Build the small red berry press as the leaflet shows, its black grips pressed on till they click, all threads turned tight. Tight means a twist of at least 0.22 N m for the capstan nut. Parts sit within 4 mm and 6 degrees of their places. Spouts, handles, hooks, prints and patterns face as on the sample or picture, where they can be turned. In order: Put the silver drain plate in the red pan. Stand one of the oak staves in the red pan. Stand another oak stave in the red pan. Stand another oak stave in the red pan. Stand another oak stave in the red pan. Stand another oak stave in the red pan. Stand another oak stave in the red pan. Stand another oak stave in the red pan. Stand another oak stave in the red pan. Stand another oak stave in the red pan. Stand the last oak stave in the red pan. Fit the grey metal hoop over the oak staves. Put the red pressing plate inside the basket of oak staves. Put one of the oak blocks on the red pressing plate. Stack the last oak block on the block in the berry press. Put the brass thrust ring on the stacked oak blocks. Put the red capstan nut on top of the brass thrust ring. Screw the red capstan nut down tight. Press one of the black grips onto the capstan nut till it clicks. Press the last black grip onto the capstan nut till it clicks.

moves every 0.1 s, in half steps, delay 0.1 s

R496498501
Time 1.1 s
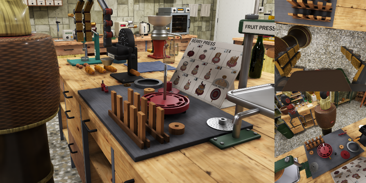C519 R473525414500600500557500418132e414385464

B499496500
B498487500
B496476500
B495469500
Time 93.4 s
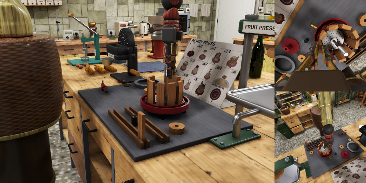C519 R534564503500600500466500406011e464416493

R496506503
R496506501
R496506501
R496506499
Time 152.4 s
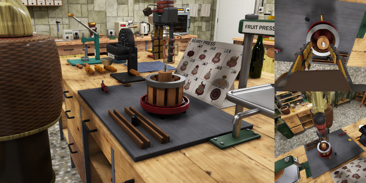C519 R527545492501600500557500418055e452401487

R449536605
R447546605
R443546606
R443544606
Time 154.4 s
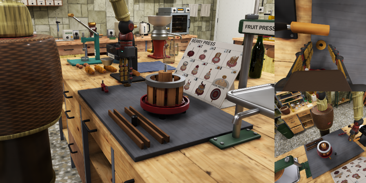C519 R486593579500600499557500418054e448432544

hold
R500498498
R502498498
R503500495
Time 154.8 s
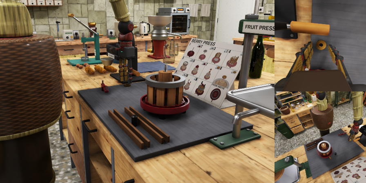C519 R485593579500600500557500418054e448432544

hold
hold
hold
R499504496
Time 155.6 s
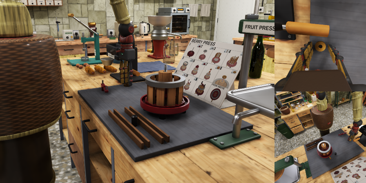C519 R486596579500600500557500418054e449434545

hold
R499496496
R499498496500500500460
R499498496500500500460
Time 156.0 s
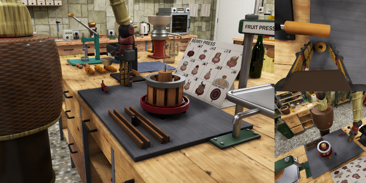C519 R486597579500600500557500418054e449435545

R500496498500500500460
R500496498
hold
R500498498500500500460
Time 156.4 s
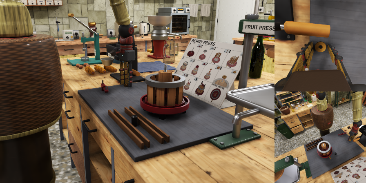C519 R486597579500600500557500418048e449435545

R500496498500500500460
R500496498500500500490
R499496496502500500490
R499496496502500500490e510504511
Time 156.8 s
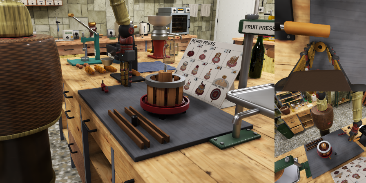C519 R486597579500600500557500418038e449435545

hold
hold
hold
hold
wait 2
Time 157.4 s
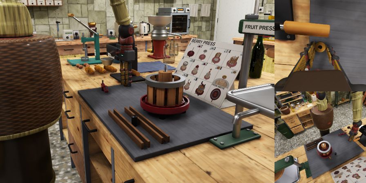C519 R486597578500600500557500418037e450435545

hold
hold
hold
R500494498
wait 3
R499480494
R504462487
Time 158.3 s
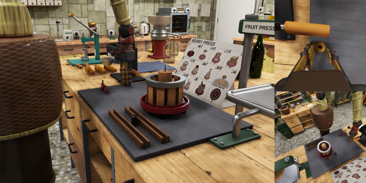C519 R486597579500600500557500418037e450435545

R517440463
R528432433
R541428409
R547432396
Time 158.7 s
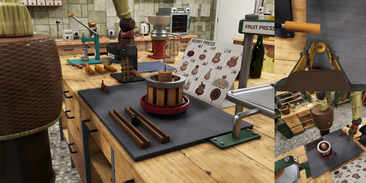C519 R489588572501600501557500418037e449426539

R550434393
R550434393
R551434395
R548434393
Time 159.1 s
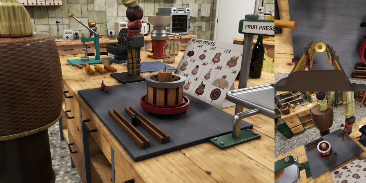C519 R499574551500600501557501418037e451415523

R548434393
R550434393
R550434393
R550434393
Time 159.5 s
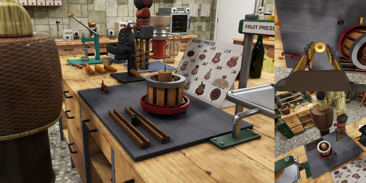C519 R509562530500600501557501418037e451407508

R550436393
R550438393
R550442393
R551446397
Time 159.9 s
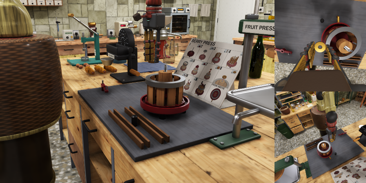C519 R520548505500600501557501418037e450400492

R543464410
R533482428
R518510457
R507524483
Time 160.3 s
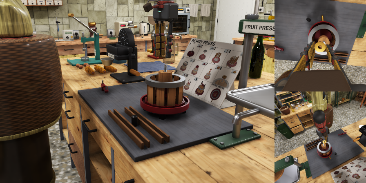C519 R528542489500600501557501418037e452400485

R498522498
hold
R496496501
hold
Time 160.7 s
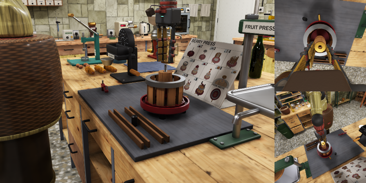C519 R529546487500600500557500418037e454403484

hold
hold
hold
R497496505
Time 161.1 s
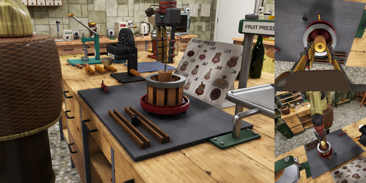C519 R529546487500600500557500418037e454403484

hold
hold
hold
hold
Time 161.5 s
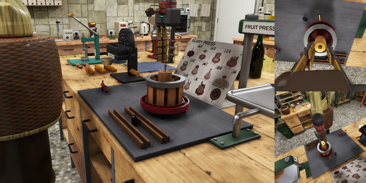C519 R529546487500600500557500418037e454403485

R496500501
R496502501498500500500
R496506501
R496506501498500502500
R496508499
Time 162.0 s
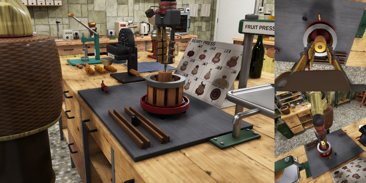C519 R529547487500600499557500418037e455403485

R498508498
R498508500
R496508501
R496508501
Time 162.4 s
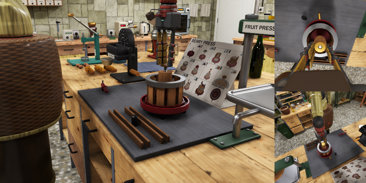C519 R529550487499600499557500418037e456405485

R496508501
R498508500
R498508500
R498508500
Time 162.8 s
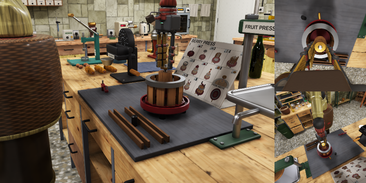C519 R529552487499600499557500418037e457406485

R496508501
R496506501
R496506501
R496504501500500498515
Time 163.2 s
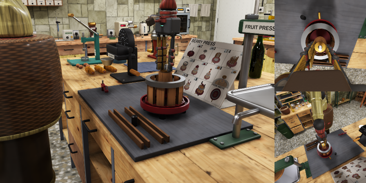C519 R529555487499600499557500418037e459408485

hold
hold
hold
hold
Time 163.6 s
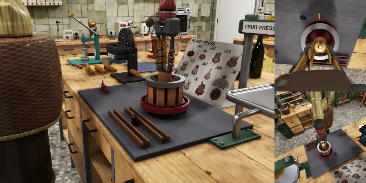C519 R529555487499600499557500418038e459408485

hold
hold
hold
hold
R498496500
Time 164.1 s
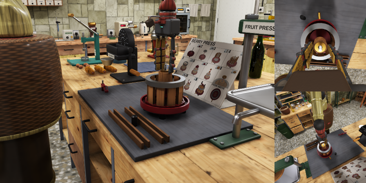C519 R529556487499600499557500418053e459408485

hold
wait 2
R496480501500494500500
R492460503500488500500
R476434518502474498500
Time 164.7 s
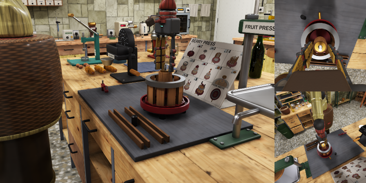C519 R529554487499600499559500419053e458408485

R453428536502460498493
R425448554502454500500
R405484569500454502500
R399512578500456502500
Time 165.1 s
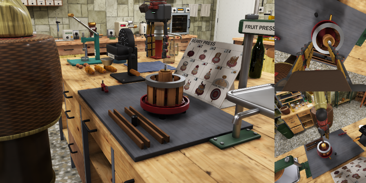C519 R518543495501600500578500438051e448398488

R399524580500458502500
R401528580500462502500
R403534582502462502500
R408538585502464500500
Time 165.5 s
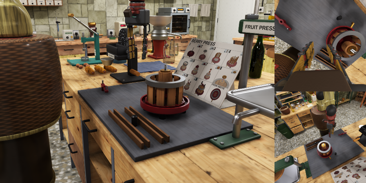C519 R499548511500600499593499462046e439394496

R412544586502466500500
R416548588502468502500
R420552587502468502500
R420554587500468502500
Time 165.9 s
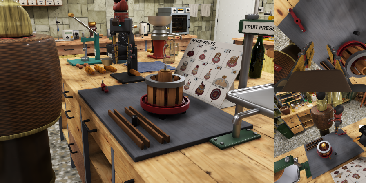C519 R482558529500600500599500486046e436396506

R420554587502468502500
R420554587502468502500
R424554585502470500500
R434566573502468500500
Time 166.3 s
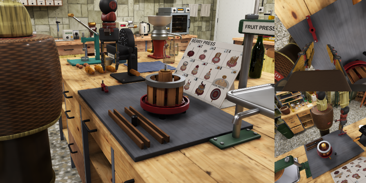C519 R464570550500600499599500511046e433404525

R450576556502468502500
R470570531502474502500
R490550512504484501500
R500526500504492501500
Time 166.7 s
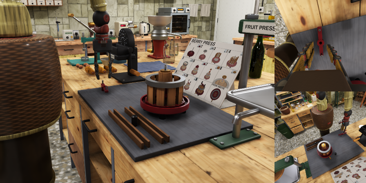C519 R457584558500600499596500529046e434415536

hold
Re510500513
R498496498
hold
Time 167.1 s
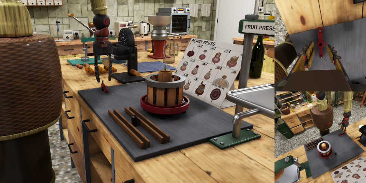C519 R457585558500600500595500530046e436416536

hold
hold
hold
R501496494
hold
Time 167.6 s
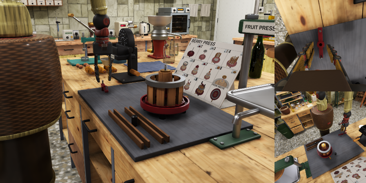C519 R457585558500600500595500530046e436416537

hold
hold
R502512498
R502526498
R499538496
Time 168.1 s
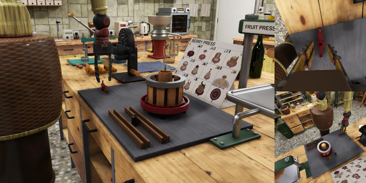C519 R457587558500600500595500530046e437418538

R500538498500500498500
R497536496
R498528498
R499514496
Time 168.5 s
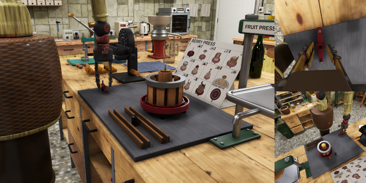C519 R458595558500600500595500530046e440425541

R499504496
hold
R500496498500500500460
R500496498500500500460
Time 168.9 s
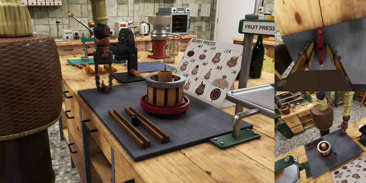C519 R457597558500600500595500530046e440426541

R500496498500500500460
hold
hold
R500496498502500500461
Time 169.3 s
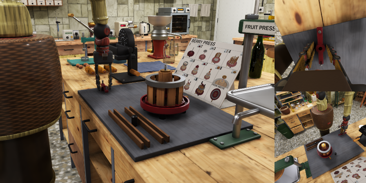C519 R457597558500600500595500530039e440426541

hold
hold
hold
hold
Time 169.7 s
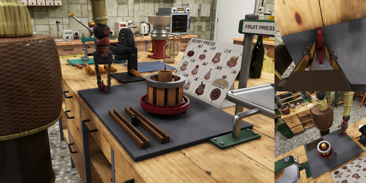C519 R457597558500600500595500530030e440426541

hold
R500498498500500500500
hold
hold
